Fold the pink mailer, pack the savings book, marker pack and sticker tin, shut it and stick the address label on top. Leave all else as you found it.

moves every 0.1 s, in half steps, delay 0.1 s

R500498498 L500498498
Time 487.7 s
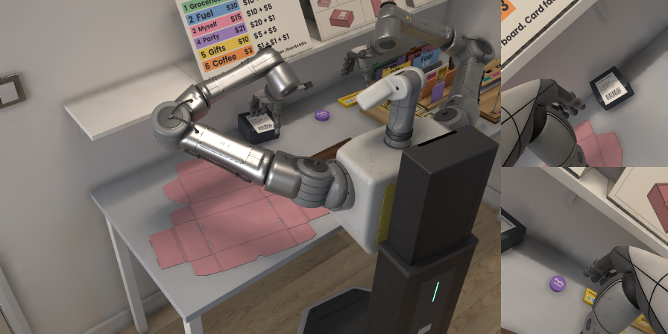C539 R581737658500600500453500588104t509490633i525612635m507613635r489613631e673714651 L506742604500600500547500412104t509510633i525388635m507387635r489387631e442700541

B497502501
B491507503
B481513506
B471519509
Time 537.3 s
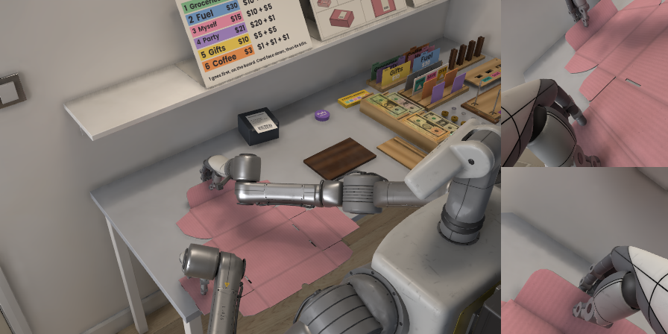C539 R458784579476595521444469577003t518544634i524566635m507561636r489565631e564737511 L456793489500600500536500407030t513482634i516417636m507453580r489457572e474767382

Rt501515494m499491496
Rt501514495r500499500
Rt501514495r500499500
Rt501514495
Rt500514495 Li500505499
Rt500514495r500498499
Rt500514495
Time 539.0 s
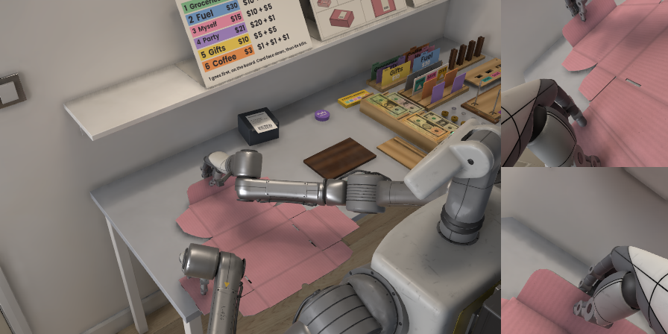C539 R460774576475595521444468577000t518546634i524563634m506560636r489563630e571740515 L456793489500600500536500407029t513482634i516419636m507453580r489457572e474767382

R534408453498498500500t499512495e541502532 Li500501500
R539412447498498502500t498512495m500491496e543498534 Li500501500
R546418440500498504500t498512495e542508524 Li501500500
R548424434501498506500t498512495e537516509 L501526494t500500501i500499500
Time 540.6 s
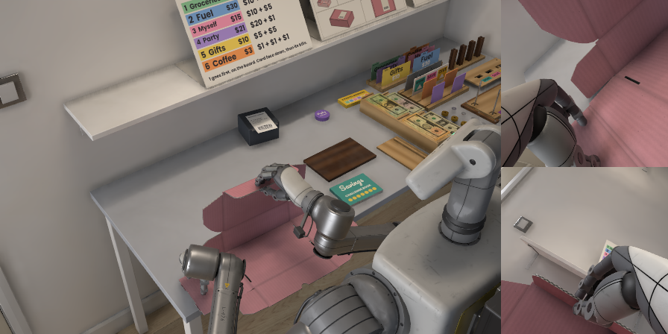C539 R503737517437552558469415542000t518545634i524562634m507561636r489562630e620770504 L456793489500600501536501407029t513480634i517418635m507453580r489457572e474767382

R563552422528500523500t498513494m499491496e580524461 L500528496
R561562423528498523500t497513495i500499500m499490496e573514469
R557570427526498522500t497513495m499488495e560508477 Lt499503501i499498501
R554576433526500520500t497512495e546504482
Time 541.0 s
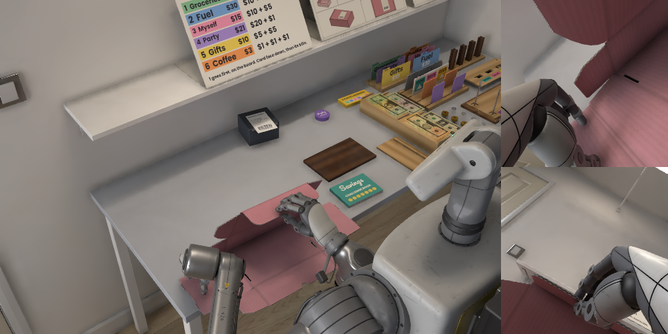C539 R515747500430527566484404522000t518546634i525562634m507562636r489562630e634774497 L456793489500600500536500407029t514480634i517417635m507453580r489457572e474767382

R552584439526500520500t497513495m499489495e532506483
R550590442526500520500t497513495m499487494e520508482
R543594448522500518500t497513495 Lt499503501
R536598457519500514500t497512495
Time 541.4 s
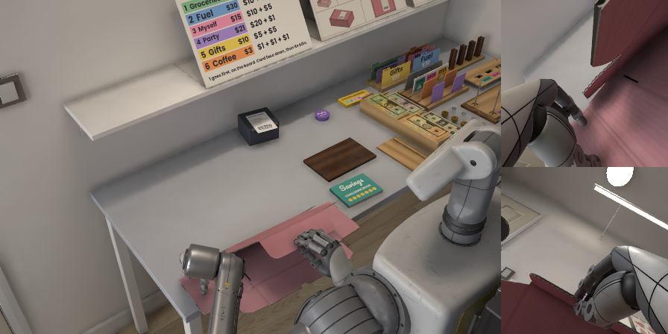C539 R526765485428500569500400500000t518546634i525562634m506561636r489562630e637776492 L457793489500600500536500407028t513480634i516418636m507453580r489457572e474767382

R529594469515500509500t497512495 Lt499504501
R522582478509500507500t497512495 Lt499504500
R515570485506500505500t497513495 L498528496t499505500i500497500
R511564489504500502500t497513495
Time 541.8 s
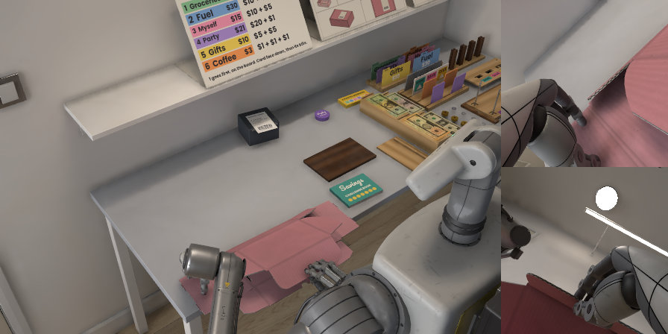C539 R530780480428489568507401491000t518545634i525562634m506561636r489562630e634779487 L457793489500600500536500407029t513481634i516418636m507453580r489457572e474767382

R511564491504500502500t497513495 L499526494
R511564493502502502500t496512495i499497498r500501501 Li500496500
R511562491502502504500t496512495
R511558491504500502500t496512495
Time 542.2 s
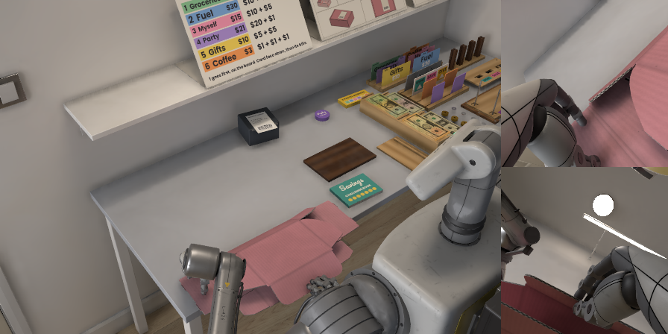C539 R531793479428485568509401487000t518545634i524561633m506561636r489563631e629781481 L456793489500600500537500407029t513481634i516418635m507453580r489457572e474767382

R506510497498500498500t496513495i500499500r500499500
R497446506492500495500t496514495r500498499
R493408511489500493500t496514495i500500501 Li499495501
R490400517489500493500t496514495
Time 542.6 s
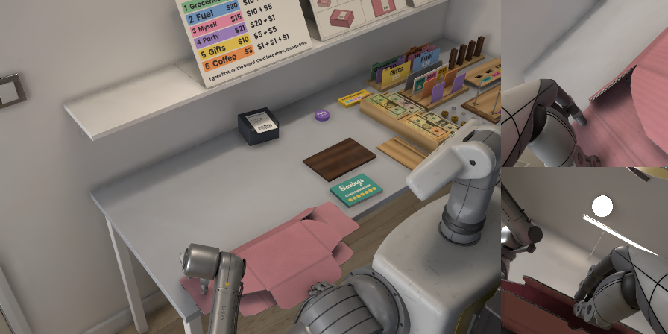C539 R531787480428488568507401490000t517544634i524560633m506561636r489562630e633780484 L457793489500600500536500407029t513481634i516418635m507453580r489457572e474767382

R484402523489500491500t496514495
R477404530487500491500t496514495 L499528494t499505501
R472406538483500488500t496513495i500499499 Lt499505500
R468410541483500488500t496513495
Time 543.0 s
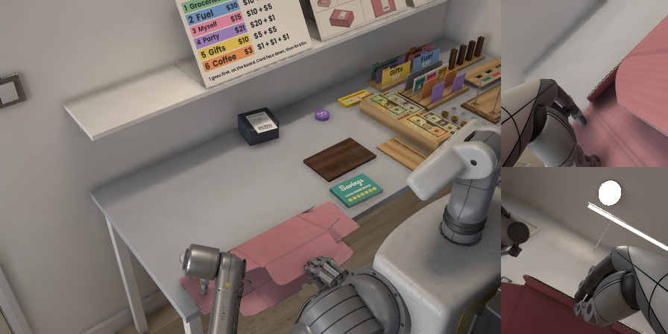C539 R527768486428501569499400500000t518544634i524560634m506561636r489562630e638776491 L457793489500600500536500407029t513481634i516418635m507453580r489457572e474767382

R463416549481500486500t495514495 Lt499506500
R459422554479500486500t495513495
R452428558477500484500t495513495
R450432562475500484500t495513495e466494519 Lt499505501i500494501
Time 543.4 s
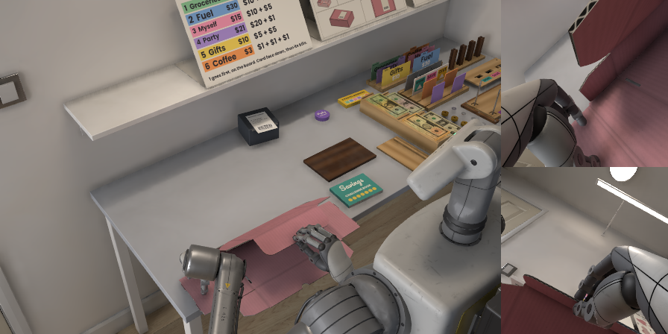C539 R520753495429516568490401513000t518545634i524560633m506561636r489562630e636775495 L457793489500600501536501407029t513481633i516418635m507453580r489457572e474768381

R448436565475498484500t495513495
R446440567476500482500t495513495
R443448571474500481500t495513495e436490520
R439458575472502479500t495513495e427482531
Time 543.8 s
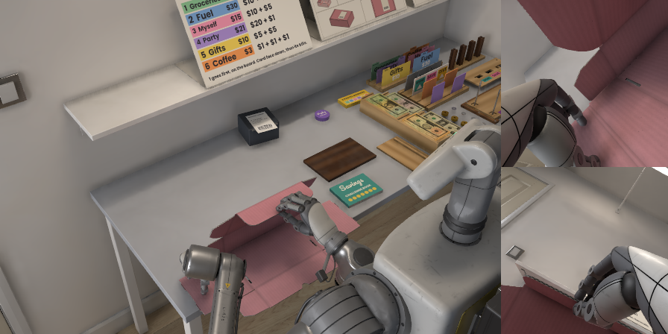C539 R508740511433540562476409532000t518545634i524561633m506561636r489562630e625773500 L457793489500600501536501407029t513481634i516418636m507453580r489457572e474768381

R437466578472502479500t495513495e422474537 L498528496
R439470577474502480500t495513495e422466539
R457480552481502486500t495513495 L498528496498500500500i499493500
Rt495513495
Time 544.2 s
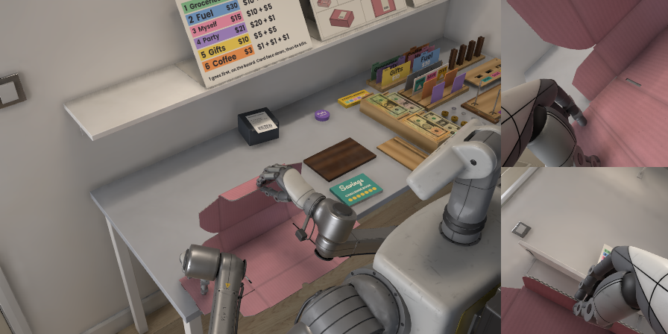C539 R498735525439557555465419547000t518545634i524561633m506560636r489562630e611767508 L456793489500600501537501407029t513481634i516418636m507453580r489457572e474768382

R496498502498500498500t495513495 Lt499504501
Rt495513495 Li499492500
Rt495513495 Lt499504501i499492501
Rt496511496i500499500m500490495
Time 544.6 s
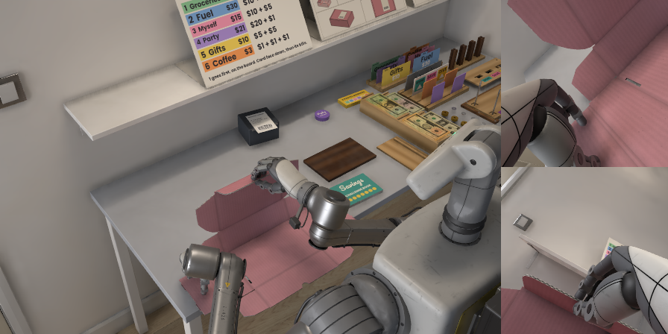C539 R497735526440559554464420548000t518545634i524561633m506560636r489562630e611766508 L456793489500600500536500407029t513481634i516418635m507453580r489457572e474767382

Rt498504498i500499500m500496498
Rt500499500i500501500m499500500r500501500 L499528494i499492501
Rm500501500
Rm500501500r500502500
Rt500499500i500502500m500501500 Li499491500
Rt500498500i500503500m500502500r500503500
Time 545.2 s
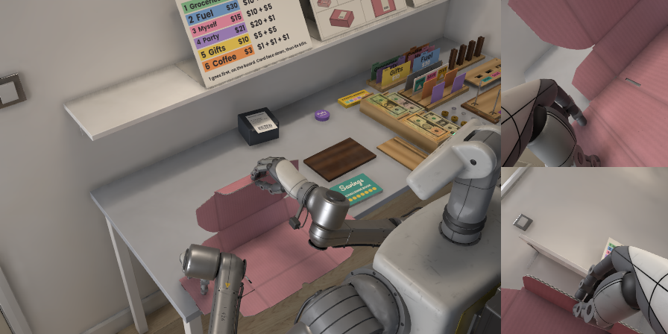C539 R497735526440560554464420548003t517543634i524562633m506562636r489563630e611766508 L457793489500600501536501407029t513481634i516418636m507453580r489457572e474767382

Rt499492500i500507501m500507499r500506500
Rt498488500i501512501m500509499r500510501
Rt498489500i501511501m500508499
Rt499493500i501507501
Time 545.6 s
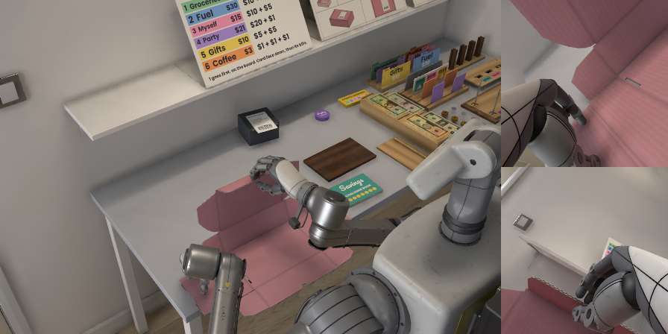C539 R497735526440560554464420548020t516535634i525571634m506570635r489571631e611766508 L457793489500600500536500407029t513481634i516417635m507453580r489457572e474767382

Rr500501500
Rt500498500i500500501r500499500 Lt499506501
Ri500498500
hold
Ri500497500
Li499493501
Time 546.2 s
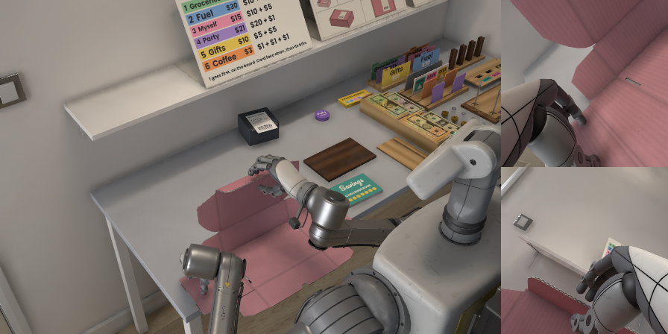C539 R497735526440560554464420548028t515529634i525573635m506572635r489573631e611766508 L457793489500600500536500407029t513480634i516417635m507453580r489457572e474767382

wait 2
Lt499506500
R496502502
hold
Li500492501
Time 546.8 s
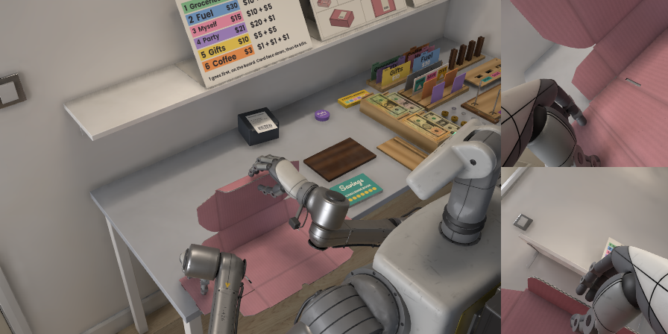C539 R497735526440560554464420548027t515529634i525572635m506572635r489573631e611766508 L456793489500600501536501407029t513481634i516417636m507453580r489457572e474768381

hold
hold
R524476476t499496500i500503500m500503500r500504500 L500498496t499509501i500489500
R548456458t500497500i500502500m500502500r500503500 L500472496498502500500t499506501i500491500
R549468464495490491500t499495500i500505500m500505500r500506500e521494512 L496464498504512500500t500500501i499496499
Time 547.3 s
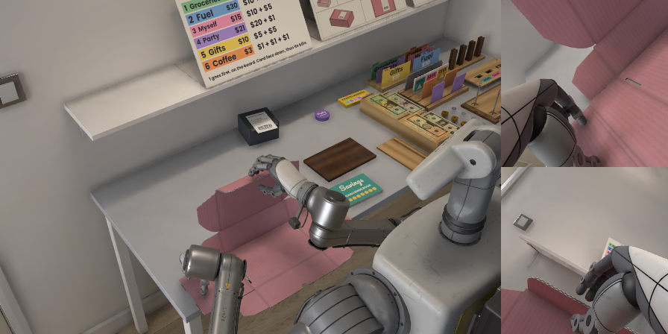C539 R500732524440560553464420548031t515527634i525574635m506574635r489574631e611767507 L456792489500600500537500407039t512487634i516410636m507453580r489457572e473767381

R542494484490480483500t499493500i500507500m500507500r500507500e537480534 L494468497510524501500t501494500i500507500
R537510495488476479500t498490500i500510500m500510500r500510500e548474543 L494480499512532499500i500508500
R534516499488476479500t498489500i500511500m500511500r500511500 L490486499512532499500
R532518501488474479500t498489500i500511500m500511500r500511500 L488486499512532499500
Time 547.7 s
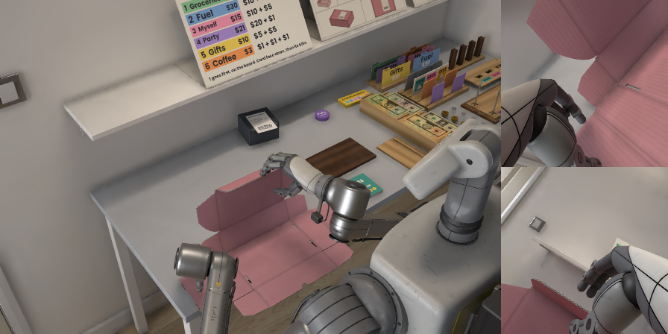C539 R508732520441570541448429547048t513519634i525583635m506583635r489584631e620763514 L455787489500600507520506402032t513483635i516415636m507453580r489457572e467762377

R532518501488474479500t498489500i500511500m500511500r500511500 L490486499512532499500
R532516499486474479500t498489500i500511500m500511500r500511500 L490486499512532497500
R532518499486474477500t498489500i500511500m500511500r500511500 L490486499514532497500
R530518499488474477500t498489500i500511500m500511500r500511500 L490486499514532499500
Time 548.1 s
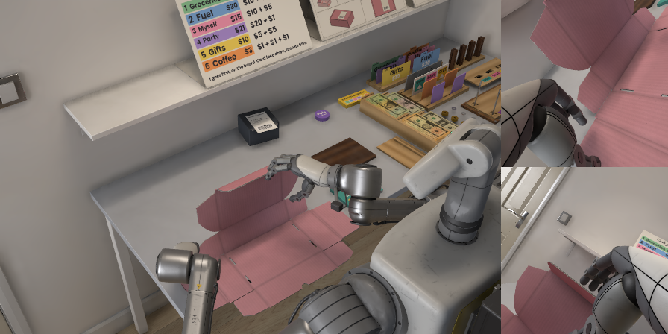C539 R514736519447582523430443542076t511505634i525597636m506597635r489598631e631754524 L452784489504599514497515401031t513482635i516416636m507453580r489457572e461756372

R530518501488474479500t499491500i500509500m500509500r500508500 L490486499512532499500
R530516499486474479500 L488486499512532497500
R530518501486474479500 L488486499512532497500
R526520504492474479500 L488484499514532499500
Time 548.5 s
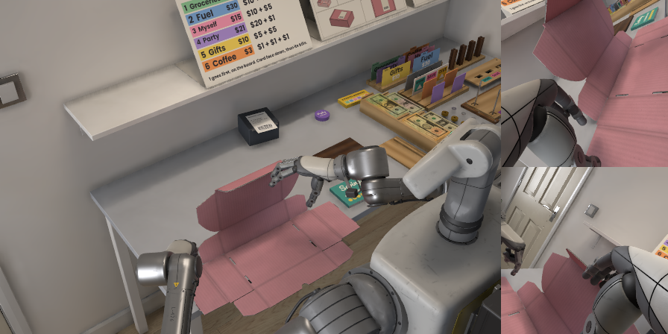C539 R520741518458591507414459531097t509495634i525607635m506607635r489607631e641741532 L450782489509597522474524406031t513482635i516416636m507453580r489457572e455748371

R521522510496472480500 L490486499512530499500
R517522514502470482500 L494490499508520499500
R512524517503468484500
R510524519505468484500
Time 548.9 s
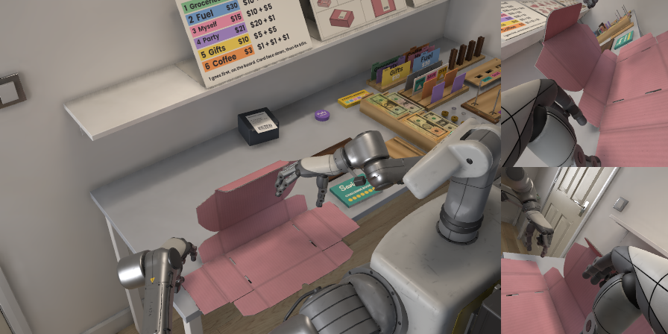C539 R525746520471596498405472512097t509494634i525608636m506607635r489607631e647728538 L448780490513595527458530414031t513482635i516416636m507453580r489457572e452745372

R510524519506470482500
R510524519506470482500
R510526519505468484500
R512526517505468484500
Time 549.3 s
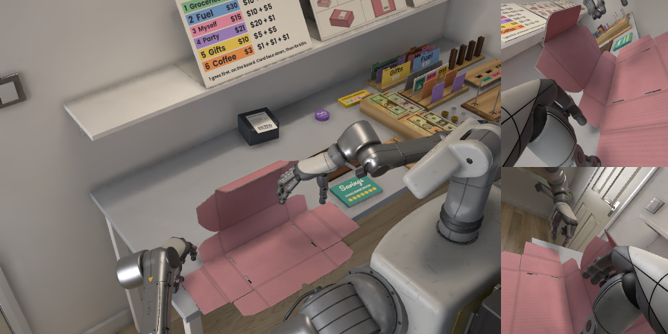C539 R527752524484599497402484489097t509494634i525608636m506607635r489607631e646715543 L448780490513595527459530414031t513482635i516416636m507453580r489457572e452745372

R513522515505472484500e478452518
R507512509503482490500e481468512
Re489488505
hold
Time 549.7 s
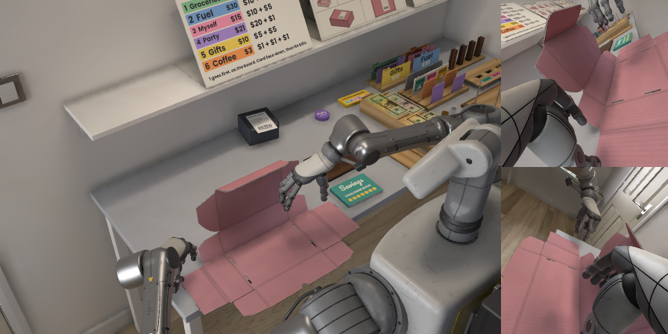C539 R529756527493600498404493472097t509494634i525608636m506607635r489607631e644709546 L448780490513595527459530414031t513482635i516416636m507453580r489457572e452745372

hold
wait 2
R504498498
hold
hold
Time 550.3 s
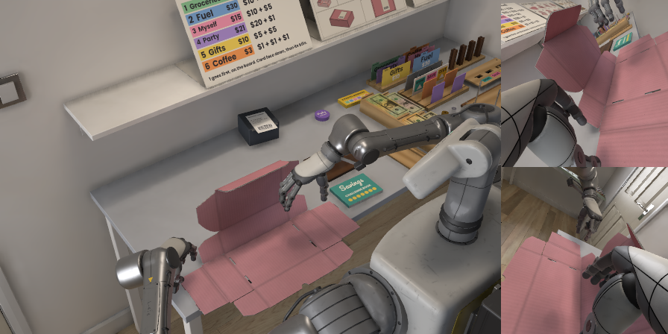C539 R529756527493600498404493472097t509494634i525608636m506607635r489607631e644709546 L448780490513595527459530414031t513482635i516416636m507453580r489457572e452745372

R502498498
hold
R502498498
Ri498501500m500493500r500499500
Rt500498500i496502500m499470493r499480498
Rt499497499i493504499m499447470r499448481
Rt499496499i493503499m500450453r500440455
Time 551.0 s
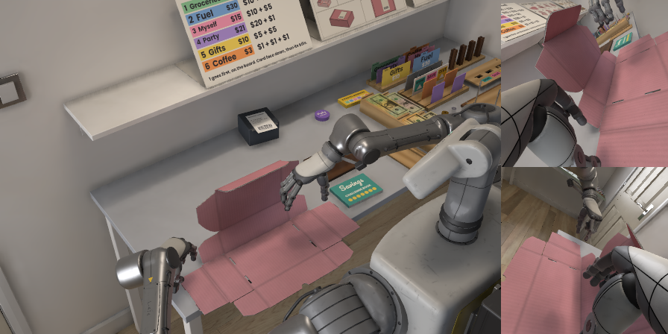C539 R530756527493600498404493472085t509492634i521610635m507576626r488583628e644709546 L448780490513595527459530414031t513482635i516416636m507453580r489457572e452745372

Ri498502499m499471457r501461447
Ri498502499m500492476r502486463
Ri498500500m501498490
Ri498503499m501500495r501499493
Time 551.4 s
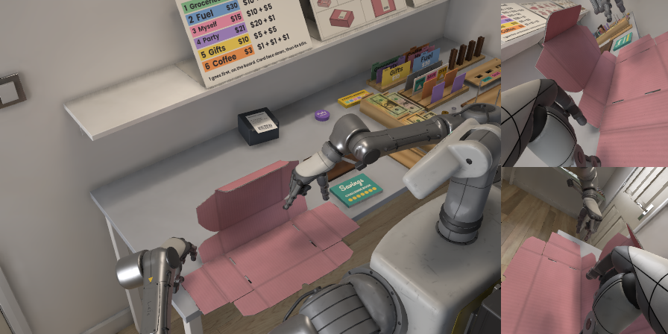C539 R530756527493600498404493472073t509490633i518609635m506548583r489543576e644709546 L448780490513595527459530414031t513482635i516416636m507453580r489457572e452745372

R500504496502498498500t500502501i498500500r500500495 L500498502500502500500
R497528494503488494500t501506501i499494501 L492490521500514496500
R489554489503478492500t502509501i500490501 L484480541499528492500
R485570491501474490500t502510500i500490500 L479474554499536490500
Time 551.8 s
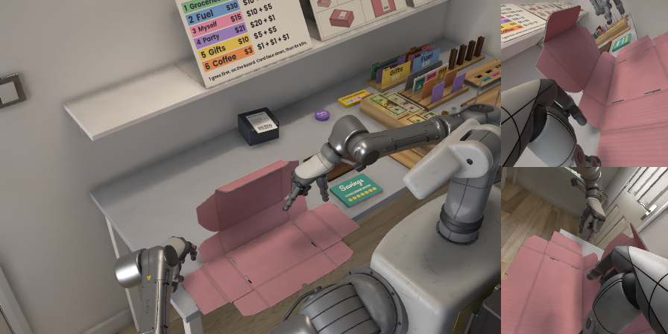C539 R529760526496600499406496467068t509493634i516607636m507547580r489543571e640711546 L447779492517595526454531417031t513482635i516416636m507453580r489457572e450743380

R483576488497476490500t501507500i500492499 L479476558499536490500
R481580486489482489500i500497500 L478484562495536487500
R479582488483488488500t500502498i500498500 L484494567491534489500
R482582498483494490500 L505506573491530491500
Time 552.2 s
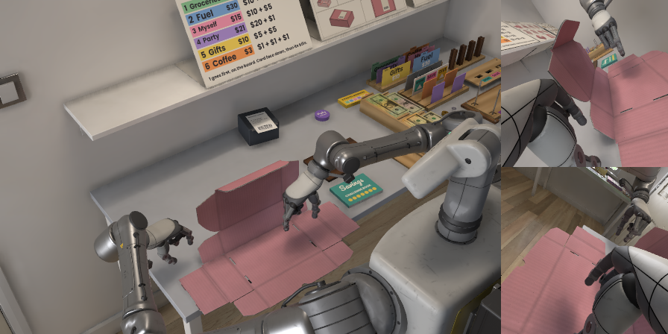C539 R524779523506599491412501452055t511502634i516598635m507547580r489543571e629718545 L443776507533593516434535433031t513482635i516417636m507453580r489457572e448735408

R489576507487498493500t500502500i500497500 L531518573492524495500
R497562506t500510500i500489500m500500498r500500498 L558532566494514499500
R502546502t500502500i499500500m500499500r500500501 L575540557496506502500
R502526498i500503500r500500501 L588540542
